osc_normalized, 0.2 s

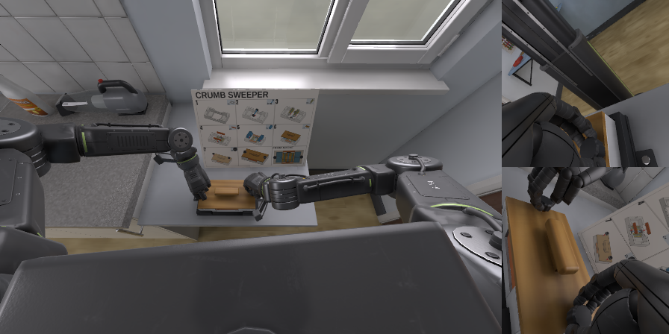R 323 -30 76, -1 0 -100, 82 57 -1, 18, tips 14 24 104, 20 54 105, 5 55 105, -8 35 47, -18 35 43. L 341 151 76, 1 -2 -100, 94 34 0, 18, tips 14 -24 105, 20 -54 105, 5 -54 105, -9 -35 47, -18 -35 43. Base. Head -5 62. Camera 119 -4 651, 47 -4 -88, -9 -100 0

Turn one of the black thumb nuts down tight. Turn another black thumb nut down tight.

[0.000, 0.000, 0.000, 0.000, 0.001, -0.026, 0.92, 0.000, 0.000, 0.000, 0.000, 0.000, 0.000, 0.000, 0.000, 0.000, 0.000, 0.000, 0.000, 0.000, 0.000, 0.000, 0.000, 0.000, 0.000, -0.002, 0.011, -0.031, 0.92, -0.007, -0.002, -0.001, 0.000, 0.000, 0.000, 0.000, 0.000, 0.000, 0.000, 0.000, 0.000, 0.000, 0.000, 0.000, 0.000, 0.000, 0.000, 0.000, 0.000]
